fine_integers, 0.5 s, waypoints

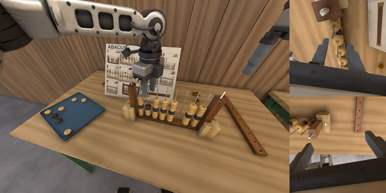R 370 -330 286, 0 0 -100, 0 -100 0, 110. L 425 -7 168, 0 0 -100, 79 -62 0, 38. Base. Head 1 41. Camera 124 2 400, 76 1 -66, 2 -100 0
36957,-33019,28576,-31412,7,-2,11000,42504,-721,16785,-28236,-13698,-27,3787,0,0,0,198,7145

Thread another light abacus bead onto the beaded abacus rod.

36956,-33017,28579,-31413,6,-2,11000,42453,-512,19990,-28261,-13638,-16,3556,-10,0,-1,198,7145
